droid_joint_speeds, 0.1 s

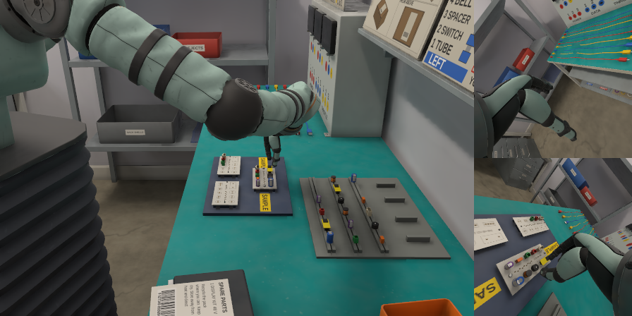R joints 3 60 -8 83 109 -61 -39, 410 -453 70, 3 3 -100, 76 65 4, 11, tips 13 22 104, 13 56 106, 6 36 62. L joints 49 13 -21 96 53 -123 78, 554 82 255, 0 0 -100, -100 0 0, 81, tips 13 10 103, 18 -89 104, 3 -89 105. Torso joints 308. Base. Camera -493 -743 511, 84 35 -42, 38 -92 -2

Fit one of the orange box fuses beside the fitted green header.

[-0.38, 0.19, 0.10, 0.21, -0.95, 0.84, 1.33, 0.86, 0.000, 0.000, 0.000, 0.000, 0.000, 0.000, 0.000, 0.000, 0.000, 0.00, 0.00, 0.00, 0.00, 0.00, 0.01, 0.00, 0.00, 0.000, 0.000, 0.000, 0.000, 0.000, 0.000, 0.000, 0.000, 0.000, 0.000, 0.000, 0.000, 0.00]
